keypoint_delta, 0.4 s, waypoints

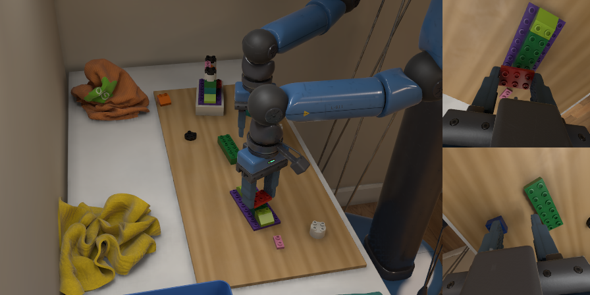R 102 746 1046, 0 100 -1, -100 0 1, 44. L 105 747 817, 0 100 0, 80 0 59, 47. Base. Camera 825, 2 61 79, 100 -4 0

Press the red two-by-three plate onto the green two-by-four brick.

R514501613497499483504499521 L505519535499500481501500517 B500500500
